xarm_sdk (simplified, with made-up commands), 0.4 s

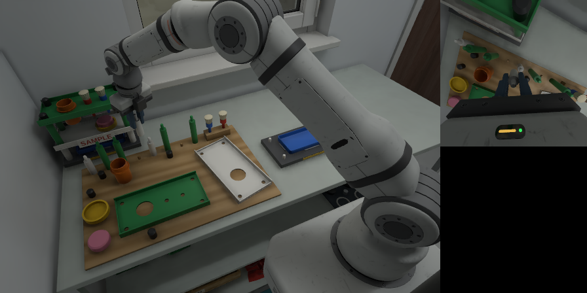R 645 389 169, 15 8 -99, 49 -87 0, 21. Base. Camera -70 375 674, 68 -25 -69, -38 -92 -5
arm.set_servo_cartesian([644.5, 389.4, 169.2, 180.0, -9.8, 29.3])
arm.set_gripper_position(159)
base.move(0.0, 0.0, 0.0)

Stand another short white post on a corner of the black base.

arm.set_servo_cartesian([616.6, 293.6, 203.3, 179.7, -9.5, 22.6])
arm.set_gripper_position(82)
base.move(-0.1, 0.0, 0.0)
